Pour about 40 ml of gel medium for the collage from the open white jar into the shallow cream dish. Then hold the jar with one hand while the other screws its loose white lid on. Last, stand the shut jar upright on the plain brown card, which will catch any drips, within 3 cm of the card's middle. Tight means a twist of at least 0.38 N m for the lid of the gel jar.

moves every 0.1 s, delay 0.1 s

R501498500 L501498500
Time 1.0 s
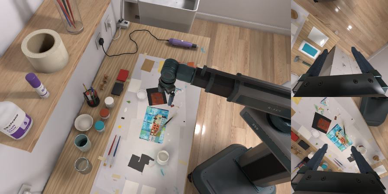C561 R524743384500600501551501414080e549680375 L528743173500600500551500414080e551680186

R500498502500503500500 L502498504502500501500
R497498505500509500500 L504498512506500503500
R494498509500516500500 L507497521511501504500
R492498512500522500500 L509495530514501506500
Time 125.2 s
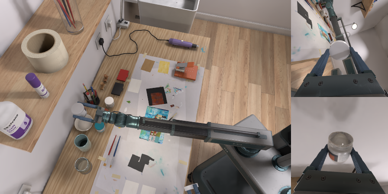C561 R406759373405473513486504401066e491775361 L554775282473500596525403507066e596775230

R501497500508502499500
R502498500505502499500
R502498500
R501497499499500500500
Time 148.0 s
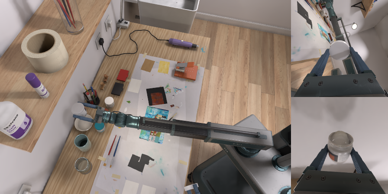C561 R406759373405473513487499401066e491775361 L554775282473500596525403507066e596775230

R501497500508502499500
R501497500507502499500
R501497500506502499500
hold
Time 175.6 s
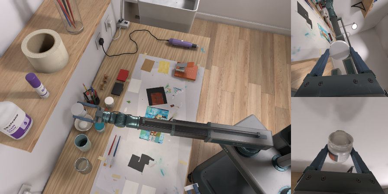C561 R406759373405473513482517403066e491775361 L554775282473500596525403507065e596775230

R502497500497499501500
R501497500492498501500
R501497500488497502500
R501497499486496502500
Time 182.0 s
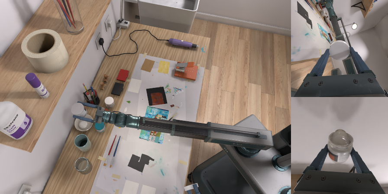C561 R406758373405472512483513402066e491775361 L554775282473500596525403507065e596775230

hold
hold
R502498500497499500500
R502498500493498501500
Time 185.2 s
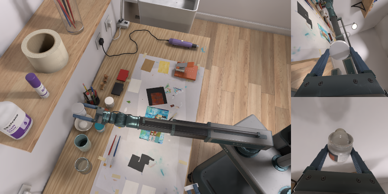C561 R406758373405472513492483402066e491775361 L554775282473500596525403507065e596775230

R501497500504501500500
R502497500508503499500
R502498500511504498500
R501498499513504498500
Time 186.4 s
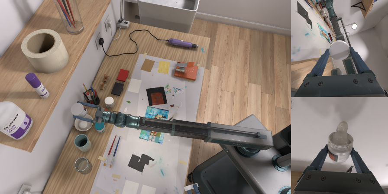C561 R406758373405473513482516403066e491775361 L554775282473500596525403507065e596775230

R501497500489496502500
R501497500488496502500
R501497500491497501500
hold
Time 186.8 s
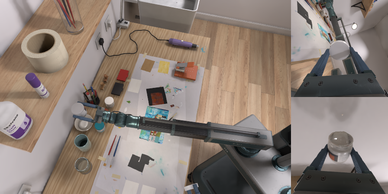C561 R406758373405472512487501401066e491775361 L554775282473500596525403507065e596775230

hold
hold
hold
hold
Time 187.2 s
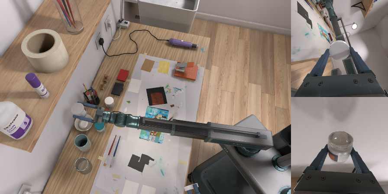C561 R406758373405472512487500401066e491775361 L554775282473500596525403507065e596775230

R502497500494499501500
R501497500489497502500
R501497499488497502500
R501498500490497501500
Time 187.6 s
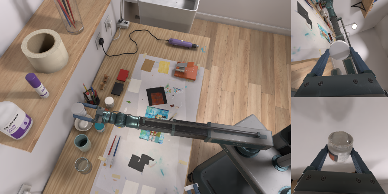C561 R406758373405472513490488401066e491775361 L554775282473500596525403507065e596775230

R502498499494498501500
hold
R501497500504501500500
R501497500508502499500
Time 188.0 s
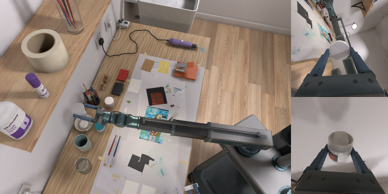C561 R406758373405472513491485402066e491775361 L554775282473500596525403507065e596775230

R501498500511503499500
R501498500514504498500
R501498500515505498500
R502497500515504498500
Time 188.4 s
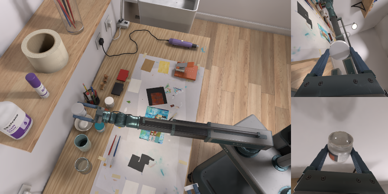C561 R406759373405473513486503401066e491775361 L554775282473500596525403507065e596775230

R502497499512503499500
R501497500510503499500
hold
hold
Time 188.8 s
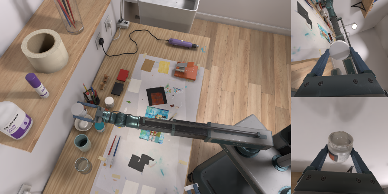C561 R406758373405472513482518403066e491775361 L554775282473500596525403507065e596775230

R502498499496499501500
R502498499492498501500
R501497500489497502500
R501497500487496502500
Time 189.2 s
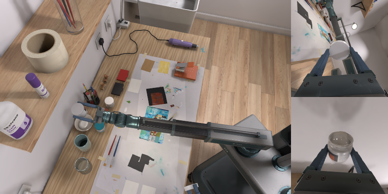C561 R406758373405472513484508402066e491775361 L554775282473500596525403507065e596775230

R501497500486496502500
R502498500485496502500
R501497500487496502500
R501497499490497502500
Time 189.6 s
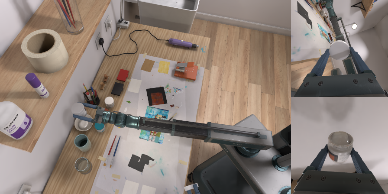C561 R406758373405472513490488401066e491775361 L554775282473500596525403507065e596775230

R501497500495498501500
hold
R502498500504501499500
R502498499508503499500
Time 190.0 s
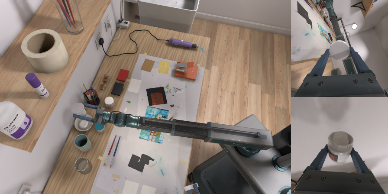C561 R406758373405472512492485402066e491775362 L554775282473500596525403507065e596775230

R501497499511503499500
R501497500513504498500
R501498500515504498500
R501498499515504498500
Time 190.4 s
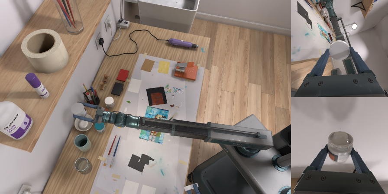C561 R406758373405473513486503401066e491775361 L554775282473500596525403507065e596775230

R501497500513504498500
R502497500510503499500
hold
hold
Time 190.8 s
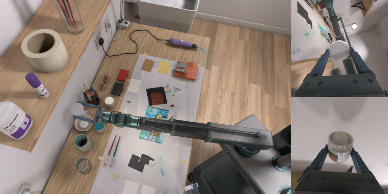C561 R406758373405472513482518403066e492775361 L554775282473500596525403507065e596775230

R501497500497499501500
R501497500493498501500
R501498500489497502500
R501498500486496502500
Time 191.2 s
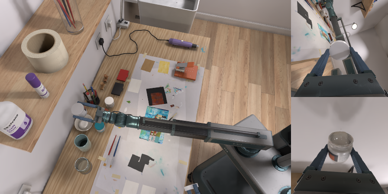C561 R406758373405472513484509402066e492775361 L554775282473500596525403507065e596775230

R501498499485496502500
R501497500485496502500
R501497499487496502500
R502497500490497502500
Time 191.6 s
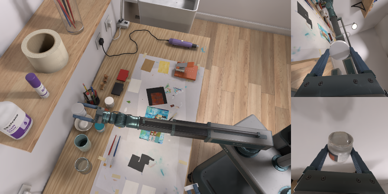C561 R406758373405472513490487401066e491775361 L554775282473500596525403507065e596775230

hold
hold
R501498500504501499500
R501498500508502499500
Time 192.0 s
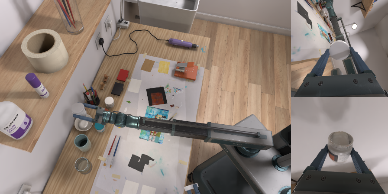C561 R406758373405472513491485402066e492775361 L554775282473500596525403507065e596775230

R501497500511503499500
R501497499513504498500
R501498499515504498500
R501498499515504498500
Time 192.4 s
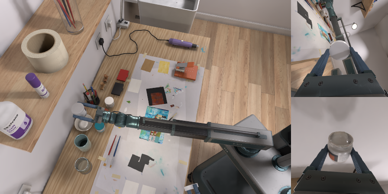C561 R406759373405473513486503401066e491775361 L554775282473500596525403507065e596775230

R502497500512504499500
R501497500509503499500
R501497500506501499500
R501498500502500500500
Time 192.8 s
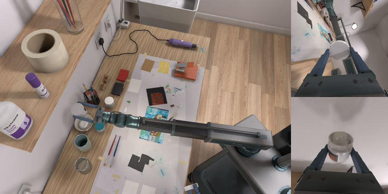C561 R406758373405472512482518403066e491775361 L554775282473500596525403507065e596775230

R502497500497499501500
R502497499492498501500
R501498500488497502500
R501498500487497502500
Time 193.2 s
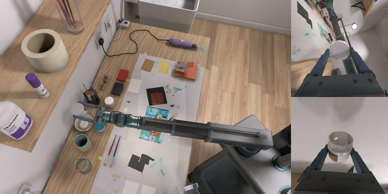C561 R406758373405472513485508401066e492775361 L554775282473500596525403507065e596775230

R501497500492498501500
R501497499497499501500
hold
hold
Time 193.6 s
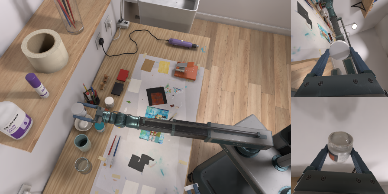C561 R406758373405472513487500401066e491775361 L554775282473500596525403507065e596775230

hold
hold
hold
hold
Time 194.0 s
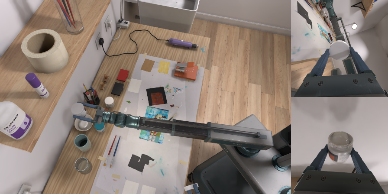C561 R406758373405472513487500401066e491775361 L554775282473500596525403507065e596775230

hold
hold
R502498500494498501500
R502498500488496502500
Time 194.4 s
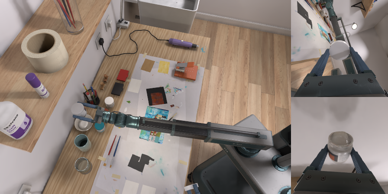C561 R406758373405472513487497401066e491775361 L554775282473500596525403507065e596775230

R501497500488496502500
R501497500491497501500
R501498500494499501500
R502498500498500500500
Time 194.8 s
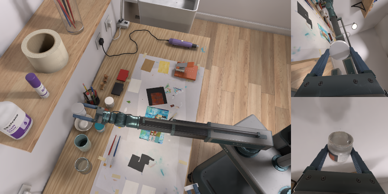C561 R406758373405472513492483402066e491775362 L554775282473500596525403507065e596775230

R501497499503501500500
R501497500508502499500
R501497500511503499500
R502498500514504498500
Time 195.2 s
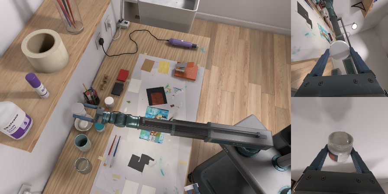C561 R406758373405472513489492401066e491775361 L554775282473500596525403507065e596775230

R502498499515504498500
R501497499515504498500
R501497500512504499500
R501497500510503499500
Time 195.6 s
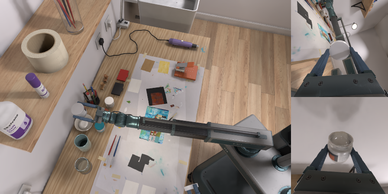C561 R406758373405472513483513402066e491775361 L554775282473500596525403507065e596775230

hold
hold
R501498500496499500500
R501498500492498501500
